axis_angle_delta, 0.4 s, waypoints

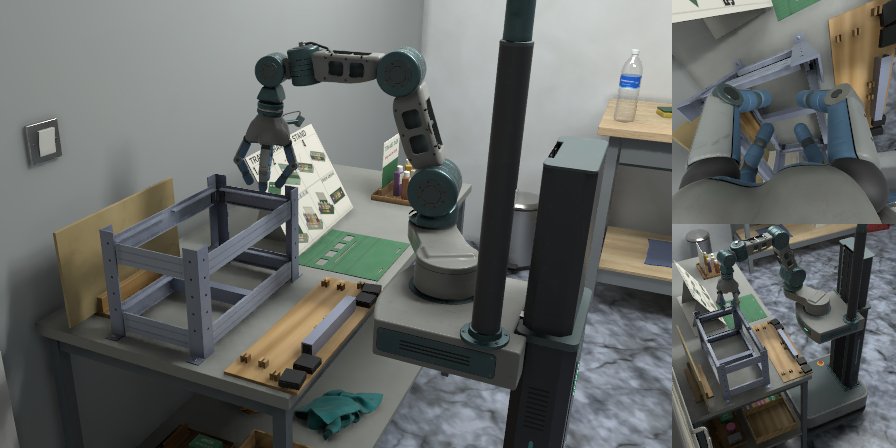R 537 -71 272, 10 3 -99, -43 90 -1, 50, tips 0 -35 158, 34 0 157, 0 35 158, -34 0 157. Base. Camera -263 1274 791, 38 -84 -38, -91 -42 1

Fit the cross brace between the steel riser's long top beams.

position: -10.9 5.6 -0.9; rotation: 0.22 -0.19 -0.96 27.1; gripper: 5.1; thumb: 0.0 0.0 0.0; index: 0.0 0.0 0.0; middle: 0.0 0.0 0.0; ring: 0.0 0.0 -0.1
base: 0.1 0.0 0.0
